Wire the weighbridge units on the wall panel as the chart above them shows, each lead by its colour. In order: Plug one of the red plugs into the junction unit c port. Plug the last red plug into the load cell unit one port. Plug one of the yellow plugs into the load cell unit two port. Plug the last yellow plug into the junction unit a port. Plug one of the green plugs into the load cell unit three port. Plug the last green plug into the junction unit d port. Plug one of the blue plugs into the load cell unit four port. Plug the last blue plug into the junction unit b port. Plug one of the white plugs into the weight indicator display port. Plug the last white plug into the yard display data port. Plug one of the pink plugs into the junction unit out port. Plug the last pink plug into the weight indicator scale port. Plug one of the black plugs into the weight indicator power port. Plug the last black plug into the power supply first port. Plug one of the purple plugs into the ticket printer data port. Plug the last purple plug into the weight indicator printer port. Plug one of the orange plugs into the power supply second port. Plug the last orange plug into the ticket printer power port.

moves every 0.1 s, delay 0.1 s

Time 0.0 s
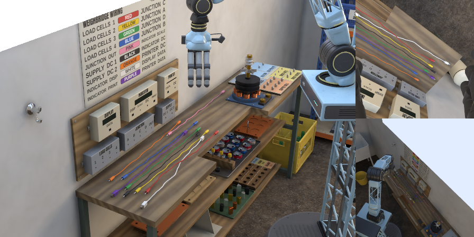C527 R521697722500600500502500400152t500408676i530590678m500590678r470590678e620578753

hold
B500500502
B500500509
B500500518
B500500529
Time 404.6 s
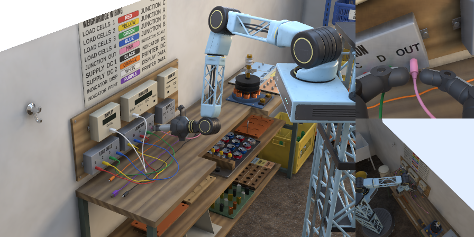C527 R479792787416528546553537576013t500481658i530624657m500517660r470622659e553663789

R531482517497507496500
R533485531495511493500
R534491540494513491500e520464510
R534495542494514490500e516466506
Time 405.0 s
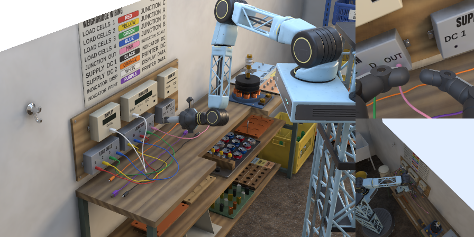C527 R491785793421534552562537570013t500481658i530624657m500517660r470621660e560653793

R534498543494514490500r500503497e516469505
R535499544494515489500e516470504
R535498545494515489500
R534498544494515489500r500503497
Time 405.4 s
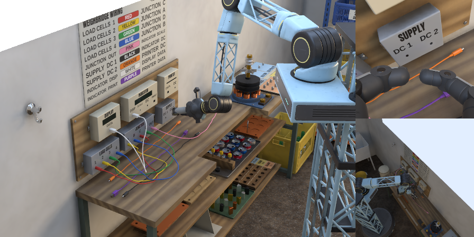C527 R506784811438548562578533553013t500481658i530624657m500517660r470620661e567640796

R533499543493515490500
R533499544493515490500
R534499545493514489500r500503497
R534499544494514489500
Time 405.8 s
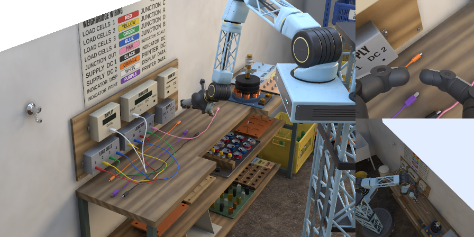C527 R520784829459561567591525533013t500481658i530624657m500517660r470619662e573630797

R534499544494515489500r500503497
R533499544494515489500m500501500r500503497
R533499545493515489500r500503497
R533499544493515489500
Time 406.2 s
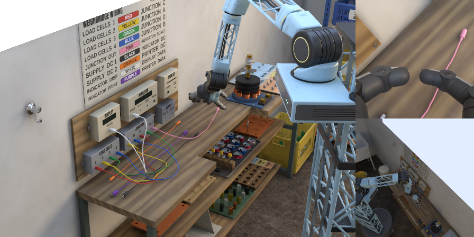C527 R534784847482571568598513513013t500481658i530624657m500517660r470617663e573623794

R531498542494514490500r500505496
R528499538495512491500
R524500533496511492500
R519502528496509493500r500505496
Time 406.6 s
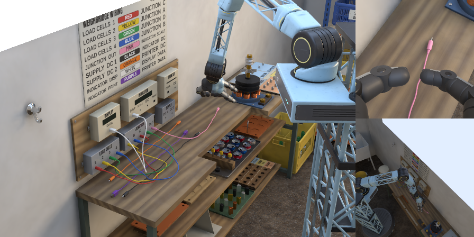C527 R547784864503578562600501493014t500481658i530624657m500517660r470618663e566621790

R514503523497508494500r500505496
R511504521498506494500e480517493
R503510516498504496500
R497514512499502498500
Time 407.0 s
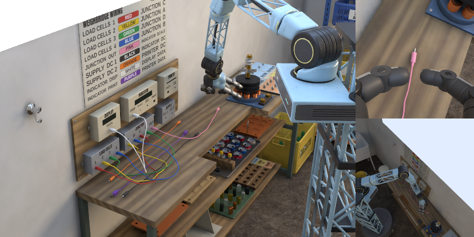C527 R554785874516580558598493482014t500481658i530624657m500517660r470623658e556626786

R495511506
hold
hold
R501500499
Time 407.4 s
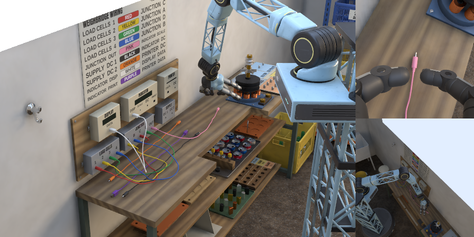C527 R553788878518580557598491481014t500481658i530624657m500517660r470625657e555631787

hold
R505505499499502500500
R512512498498504500500
R518521499497505501500m500499500
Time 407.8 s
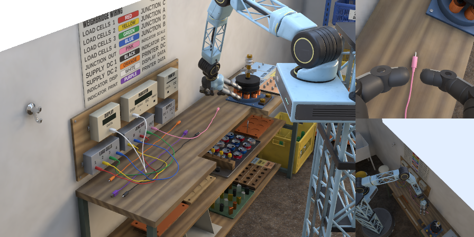C527 R553789877519581556598491480014t500481658i530624657m500517660r470625657e555631787

R520529500497506501500
R515532502497506501500
R505531504
R496525508499502500500
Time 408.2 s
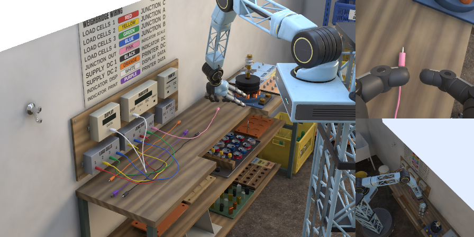C527 R561800877523583551596491472013t500481658i530624657m500517660r470625657e560640792

R492521508
R494514506
hold
hold
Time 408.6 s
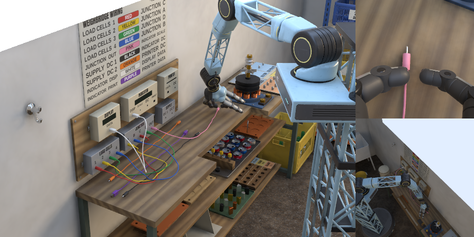C527 R559809880524584549595490471013t500481658i530624657m500517660r470625657e563650795

hold
R500500500
R499501501
R497505503500499501500
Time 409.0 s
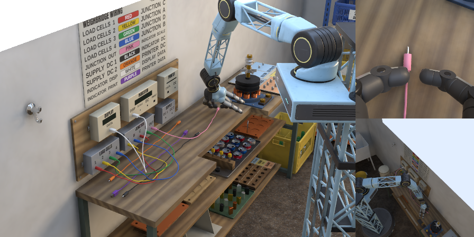C527 R558809880523583550595491471013t500481658i530624657m500517660r470625657e562650794

R496509505500498501500
R496512506
R497511504
R498509502
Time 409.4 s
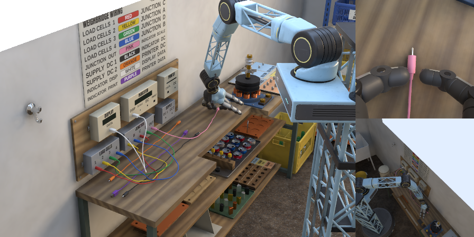C527 R557812882522584550596491472013t500481658i530624657m500517660r470625657e563654795

R499508500
hold
R500502499t500500501
hold
